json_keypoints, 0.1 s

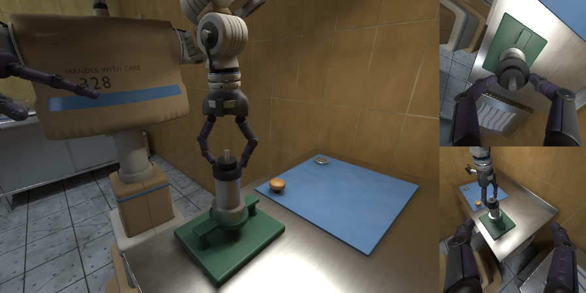R 378 -135 369, 50 71 -50, 82 -57 1, 126, tips 0 -74 146, 0 74 147. L 429 120 215, 0 0 -100, 79 61 0, 53, tips 0 36 146, 0 -34 146. Base. Camera 764 -111 414, -78 50 -38, 55 83 -4
{"right": {"points": [318.8, -220.5, 428.9, 318.2, -93.7, 368.5, 438.5, -176.6, 370.0], "thumb": [0.0, -74.4, 146.1], "index": [0.0, 73.6, 146.7]}, "left": {"points": [428.3, 120.4, 334.9, 457.9, 142.6, 215.0, 400.0, 97.9, 214.7], "thumb": [0.0, 35.5, 145.9], "index": [0.0, -34.2, 146.1]}, "base": [0.0, 0.0, 0.000]}

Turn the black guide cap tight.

{"right": {"points": [318.8, -220.3, 429.0, 318.2, -93.6, 368.4, 438.5, -176.5, 370.0]}, "left": {"points": [428.0, 119.8, 334.7, 442.5, 154.2, 214.8, 414.5, 86.1, 214.6], "thumb": [0.0, 36.2, 145.9], "index": [0.0, -34.4, 146.1]}}
